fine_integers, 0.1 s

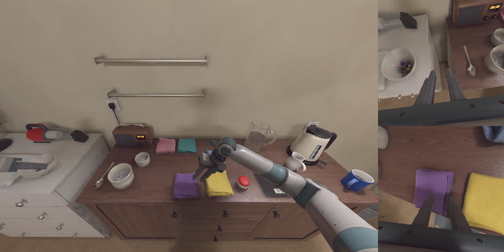R 535 -49 182, 0 44 -90, 0 -90 -44, 36. L 492 658 337, 57 0 -82, 0 -100 0, 26. Base. Head 0 35. Camera 142 2 800, 82 0 -57, 0 -100 0
53475,-4890,18192,-26910,24,-45,3635,49215,65839,33728,29967,-3,9430,2624,0,0,0,3,6097

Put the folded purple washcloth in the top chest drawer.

53461,-3301,19258,-28100,21,-26,3635,49222,65875,33699,29962,-1,9425,2624,8,1,0,-15,6096
